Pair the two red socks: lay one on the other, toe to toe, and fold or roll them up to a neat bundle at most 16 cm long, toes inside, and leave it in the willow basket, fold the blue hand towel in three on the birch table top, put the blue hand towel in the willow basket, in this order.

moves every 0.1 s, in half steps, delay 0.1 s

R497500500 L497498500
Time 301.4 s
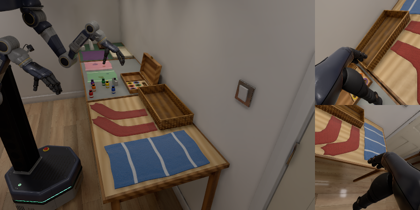C531 R374614471500600500600500495096t515488623i521606624m504606625r487607622l472604602e304625466 L434612568500600500400500504096t515512623i521394624m504394625r487393622l472396602e356615586

B501497502
B504491506
B508481513
L501500496 B512472520
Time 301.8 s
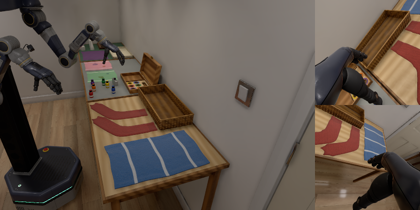C531 R376614471500600500600500497096t515488623i521606624m504606625r487607622l472604602e305625464 L434612568500600500400500503096t515512623i521394624m504394625r487393622l472396602e356615585

R502502491 B516463526
B520456530
B523449534
B525445538
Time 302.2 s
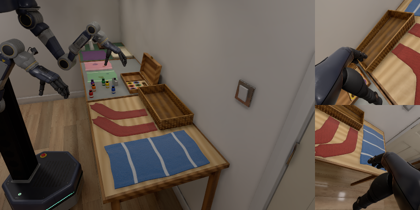C531 R388614460500600500600500505096t515488623i521606624m504606625r487607622l472604602e317625450 L439612562500600500400500495096t515512623i521394624m504394625r487393622l472396602e359615574

B526442541
B527440543
B528439543
B528439543
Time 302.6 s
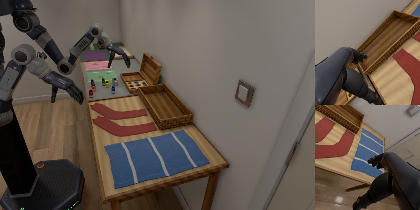C531 R409614447500600500598500517096t515488623i521606624m504606625r487607622l472604602e339625428 L446612554500600500402500482096t515512623i521394624m504394625r487393622l472396602e365615557

B527441541
B525445539
B522450535
B519456531
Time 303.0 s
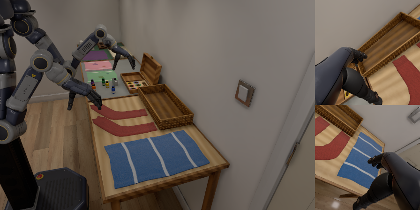C531 R431615436500600500596500529096t515488623i521606624m504606625r487607622l472604602e363625409 L454612547500600500404500470096t515512623i521394624m504394625r487393622l472396602e373615540

B516463526
B513471520
B509480514
B504490507
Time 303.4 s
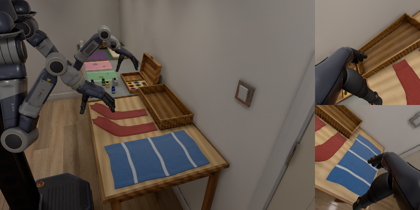C531 R444615431500600500593500536096t515488623i521606624m504606625r487607622l472604602e381625398 L459612544500600500407500464096t515512623i521394624m504394625r487393622l472396602e380615530

hold
hold
hold
hold
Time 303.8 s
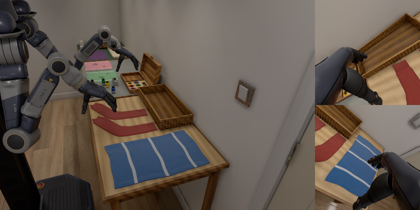C531 R444614432500600500593500537096t515488623i521606624m504606625r487607622l472604602e383625397 L459612544500600500407500463096t515512623i521394624m504394625r487393622l472396602e381615528

hold
hold
hold
hold
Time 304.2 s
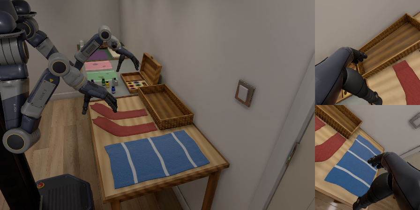C531 R445615431500600500593500537096t515488623i521606624m504606625r487607622l472604602e383625397 L460612544500600500407500463096t515512623i521394624m504394625r487393622l472396602e381615528

hold
hold
R498502499 L498502499
R498512499e501510498 L498510499e502510501
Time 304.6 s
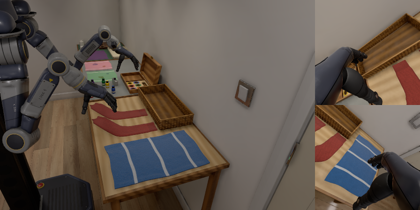C531 R445614431500600500593500537096t515488623i521606624m504606625r487607622l472604602e383625397 L459612544500600500407500463096t515512623i521394624m504394625r487393622l472396602e381615528

R497524500e504524495 L497522500e502524501
R497534500e505536496 L497534500e502536501
R497544500e496544509 L499544502e498542499
R497554500e481550528 L497554500e494546498
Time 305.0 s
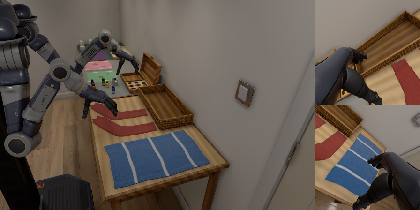C531 R445621431500600500593500537096t515488623i521606624m504606625r487607622l472604602e383630397 L460618544500600500407500463096t515512623i521394624m504394625r487393622l472396602e381620528

R497548500e487546518 L497548500e496544499
R497540500e498540503 L497538500e500540500
R497540498e500540500 L498536499e502538501
R497542498e500542500 L498540499e502540501
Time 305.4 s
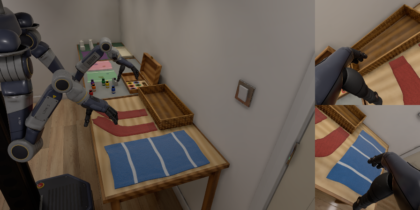C531 R445631431500600500593500537096t515488623i521606624m504606625r487607622l472604602e380640401 L459629544500600500407500463096t515512623i521394624m504394625r487393622l472396602e380630528

R497540500e502542497 L497540500e503542500
R497540500e502540497 L499540502e501540498
R497540500e501540498 L498538499e502540501
R498538499e504540495 L498538499e502540501
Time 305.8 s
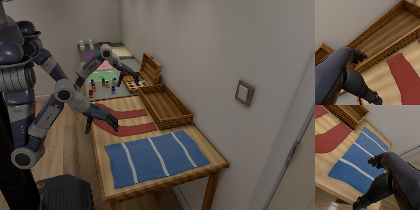C531 R445640431500600500593500537096t515488623i521606624m504606625r487607622l472604602e380649401 L460638544500600500407500463096t515512623i521394624m504394625r487393622l472396602e380639528

R498540499e502540497 L497538500e502540501
R497540500e504540495 L497538500e502540501
R497540500e501542498 L497540500e500540500
R497540500e502540497 L497540500e501540498
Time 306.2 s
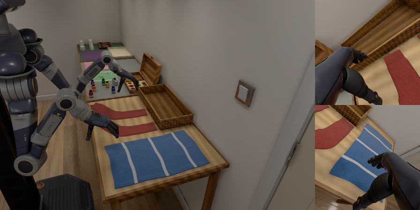C531 R445649431500600500593500537096t515488623i521606624m504606625r487607622l472604602e380658401 L459647544500600500407500463096t515512623i521394624m504394625r487393622l472396602e380648528

R497534500e513536480 L498534499e504538501
R498522499e524526468 L498520499e510530503
R498508499e515512479 L500508500
hold
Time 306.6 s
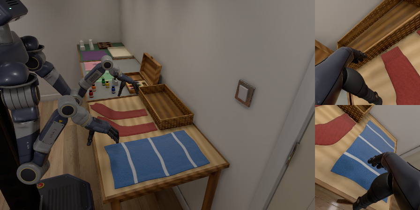C531 R445655431500600500593500537096t515488623i521606624m504606625r487607622l472604602e383666397 L460653544500600500407500463096t515512623i521394624m504394625r487393622l472396602e381656528

L497500500
hold
L497500500
hold
L498498499
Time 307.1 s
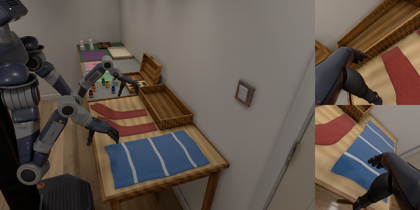C531 R445655431500600500593500537096t515488623i521606624m504606625r487607622l472604602e383666397 L460653544500600500407500463096t515512623i521394624m504394625r487393622l472396602e381656528

L501490498502504497500
L504480498503508492500e501498516
L507470498504510488500e500496527
L508460496506514485500e498492533
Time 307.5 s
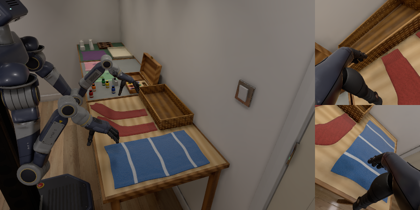C531 R445655431500600500593500537096t515488623i521606624m504606625r487607622l472604602e383666396 L461650543503600502406504466096t515512623i521394624m504394625r487393622l472396602e381656529

L509454492509518484500e497490538
L508452486510522483500e494488545
L504454481512526481500e490488550
L498456476513528482500e485486556
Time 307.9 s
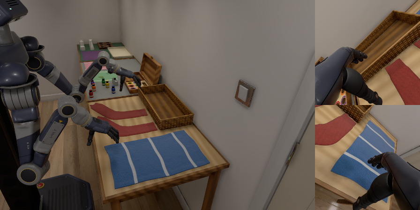C531 R445655431500600500593500537096t515488623i521606624m504606625r487607622l472604602e383666397 L463640541516598508403518481096t515512623i521394624m504394625r487393622l472396602e380654538

L490466470514532485500e480484560
L482476464514534491500e475480564
L471490459514536495500e468478563
L463506455511536498500e461478563
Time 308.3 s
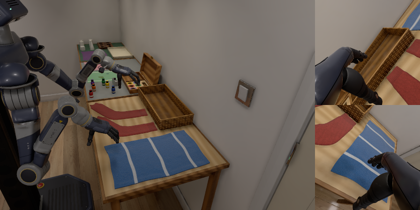C531 R445655431500600500593500537096t515488623i521606624m504606625r487607622l472604602e383666396 L461634534528595513404527508096t515512623i521394624m504394625r487393622l472396602e376650550

L453522455509536502500e455478561
L445534457507536508500e450478557
L437544458503534512500e448476553
L430552460501530516500e444476548
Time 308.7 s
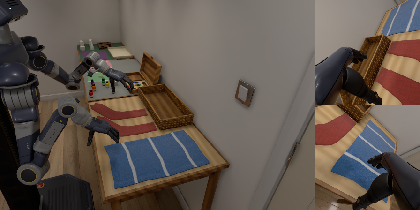C531 R445655431500600500593500537096t515488623i521606624m504606625r487607622l472604602e383666397 L451640525528595512409523535096t515512623i521394624m504394625r487393622l472396602e366646564

L425554464498528519500e445476541
L422552467496524519500e447478535
L423550470493520520500e450480527
L427544474493516520500e456482522
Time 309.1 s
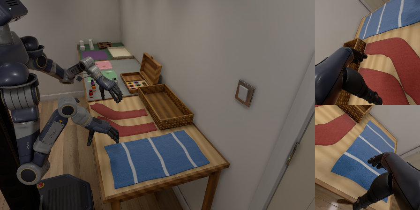C531 R445655431500600500593500537096t515488623i521606624m504606625r487607622l472604602e383666397 L434652517517598506415512552096t515512623i521394624m504394625r487393622l472396602e354641573

L437534478491514518500e464482518
L449526482494510515500e470486513
L461518486494506511500e478490509
L473512493497504508500e486494505
